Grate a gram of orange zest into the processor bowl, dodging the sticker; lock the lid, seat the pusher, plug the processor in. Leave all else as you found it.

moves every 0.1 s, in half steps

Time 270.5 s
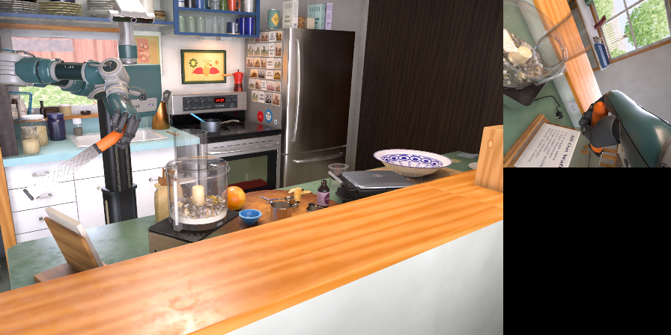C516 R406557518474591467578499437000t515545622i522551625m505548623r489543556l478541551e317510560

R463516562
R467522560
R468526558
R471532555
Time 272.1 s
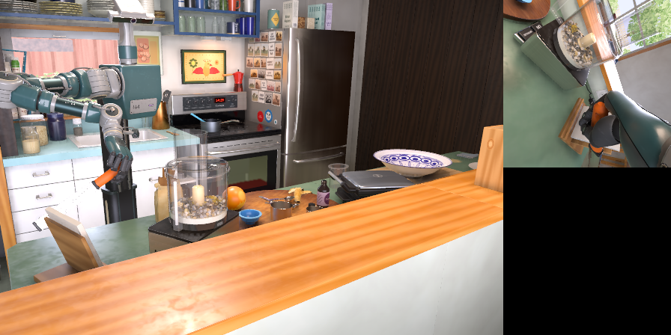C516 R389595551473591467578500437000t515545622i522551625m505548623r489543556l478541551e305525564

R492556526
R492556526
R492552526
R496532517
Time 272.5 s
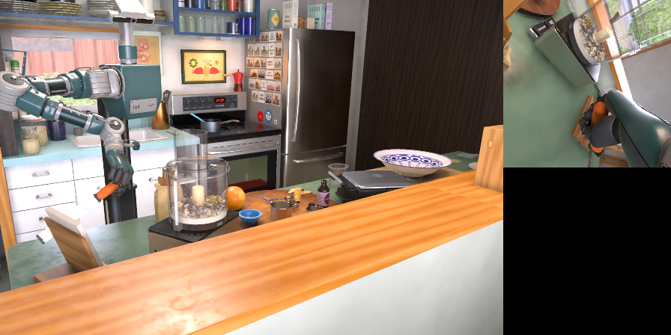C516 R387608556473591467578500437000t515545622i522551625m505548623r489543556l478541551e311526562

R497510508
hold
Re479516510
Re482516512
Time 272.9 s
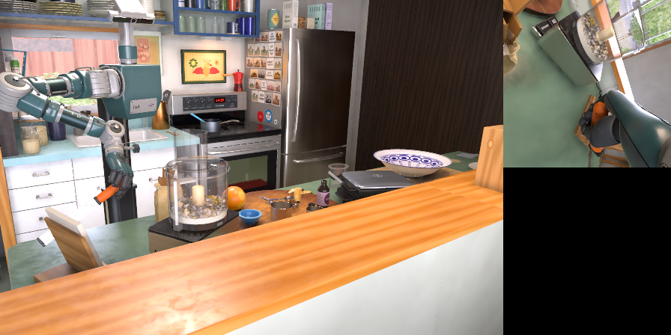C516 R387609557473591467578500437000t515545622i522551625m505548623r489543556l478541551e311526561

hold
hold
hold
hold
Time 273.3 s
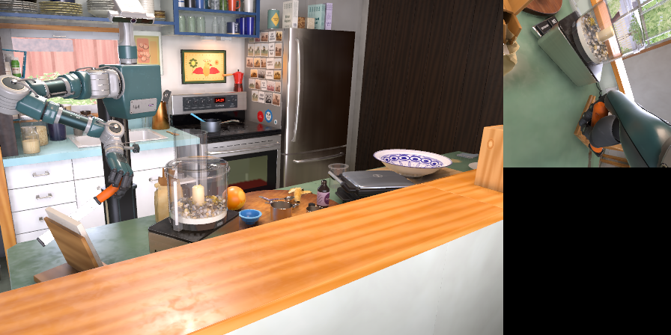C516 R387609556473591467578500437000t515545622i522551625m505548623r489543556l478541551e310528562

hold
hold
hold
hold
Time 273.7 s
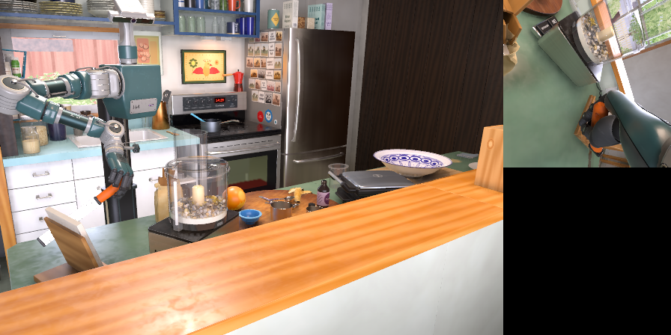C516 R387609557473591467578500437000t515545622i522551625m505548623r489543556l478541551e310528562

hold
hold
hold
hold
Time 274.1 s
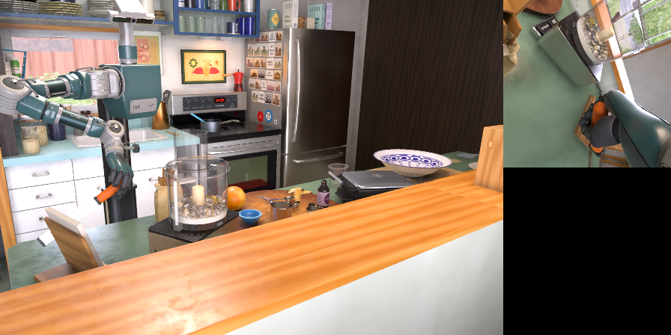C516 R387609557473591467578500437000t515545622i522551625m505548623r489543556l478541551e310528562

hold
hold
hold
hold
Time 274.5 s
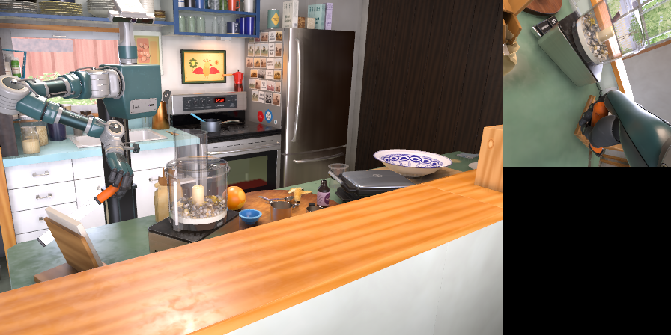C516 R387609557473591467578500437000t515545622i522551625m505548623r489543556l478541551e310528562

hold
hold
hold
hold
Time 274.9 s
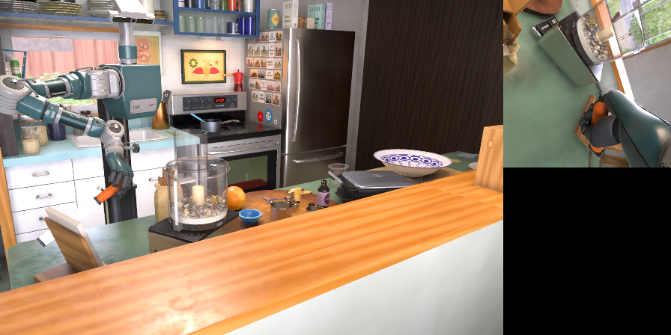C516 R387609557473591467578500437000t515545622i522551625m505548623r489543556l478541551e310528562

hold
hold
hold
hold
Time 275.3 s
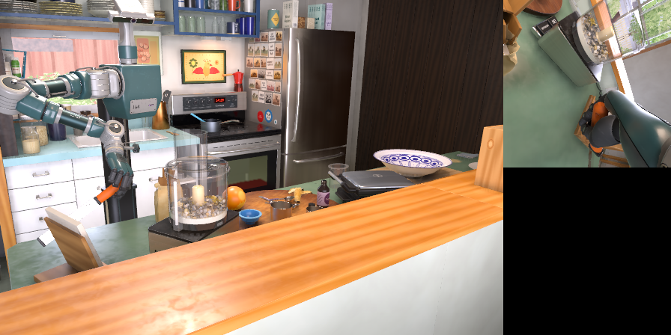C516 R387609557473591467578500437000t515545622i522551625m505548623r489543556l478541551e310528562

hold
hold
hold
hold
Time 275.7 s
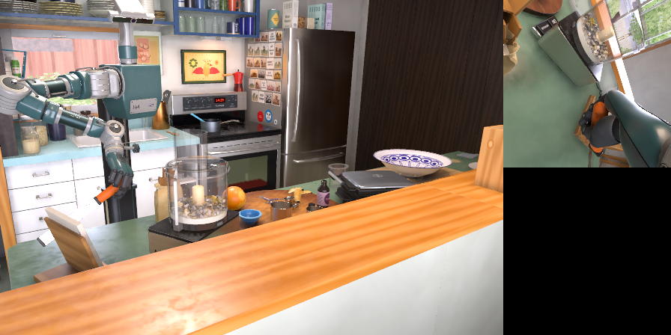C516 R387609557473591467578500437000t515545622i522551625m505548623r489543556l478541551e310528562

hold
hold
hold
hold
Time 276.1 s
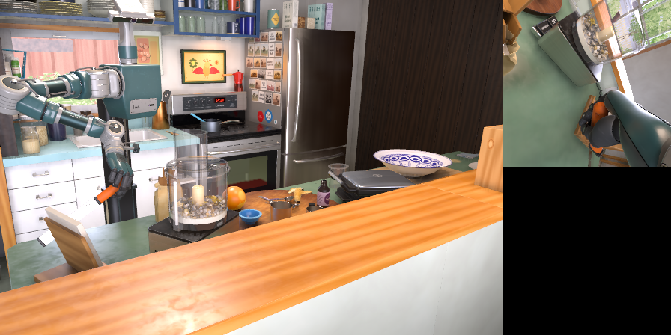C516 R387609557473591467578500437000t515545622i522551625m505548623r489543556l478541551e310528562

hold
hold
hold
hold
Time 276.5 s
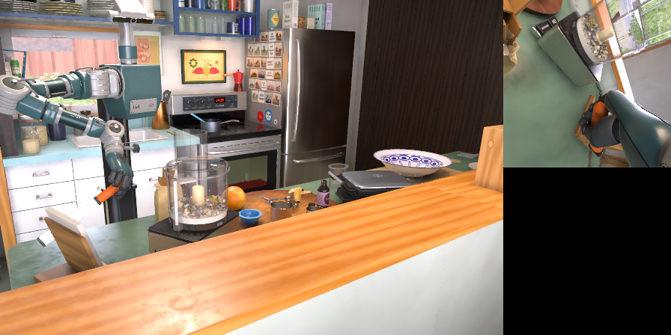C516 R387609557473591467578500437000t515545622i522551625m505548623r489543556l478541551e310528562

hold
R499522502
R497544501
R497552501e512520496
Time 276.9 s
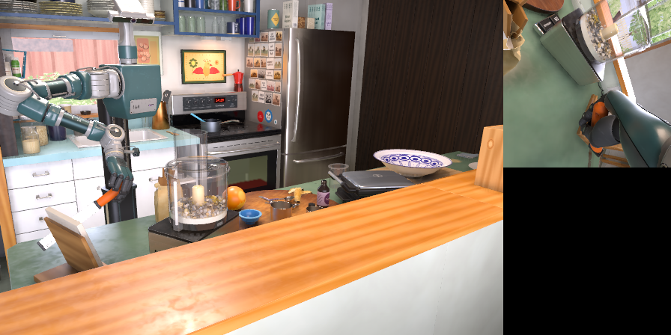C516 R387613556473591467578500437000t515545622i522551625m505548623r489543556l478541551e312529561

R496550502
R495550504501500496500
R498546503499498490500
R497538505499498483500
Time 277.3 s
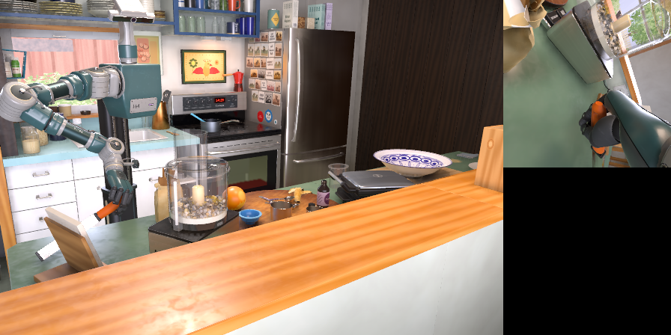C516 R386624556475591467578499438000t515545622i522551625m505548623r489543556l478541551e315534560

R497530505501498477500
R497528505501496474500
R498528506502496472500
R500526507502496472500
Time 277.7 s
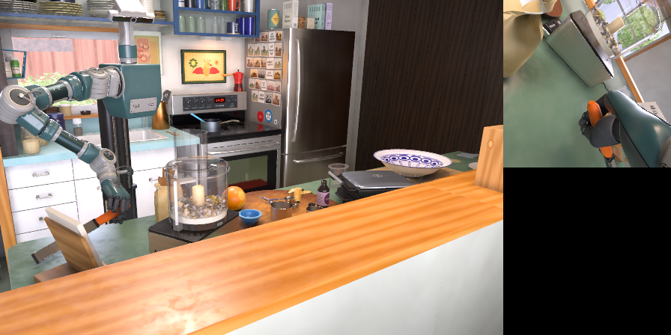C516 R386632557492594467578486440000t515545622i522551625m505548623r489543556l478541551e312536562

R498526506501496474500
R498528506502496472500
R498528506502496472500
R497528508502496472500
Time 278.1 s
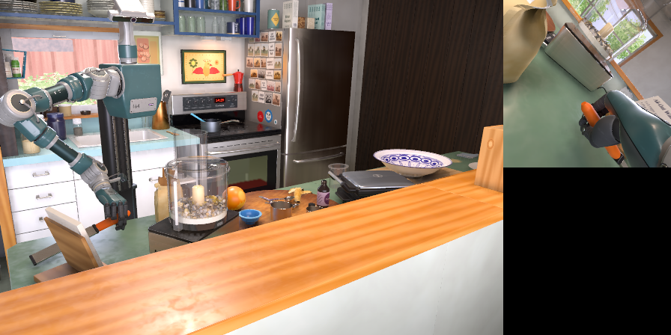C516 R387639557515594468575468442000t515545622i522551625m505547623r489543555l478542551e311539563

R497530505502496472500t502518492
R497530505502496472500
R498526506502496475500t502515494i499492497m500495498r500500501
R502512504504498483500t501506498i500497499m500499499r500500501
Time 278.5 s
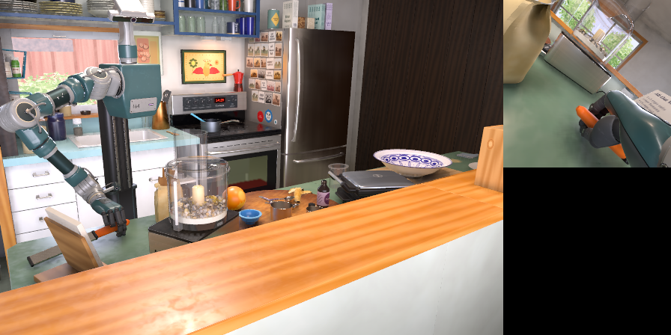C516 R387645558533589469570455445000t515542623i522551625m505546623r490543554l478542551e314545563

R506498499t500502499i500501500m500501500
R507490497t500501499i500502500m500503500
R507488497t500503499i500501500m500501500
R507488497t500502499i500501500m500501500
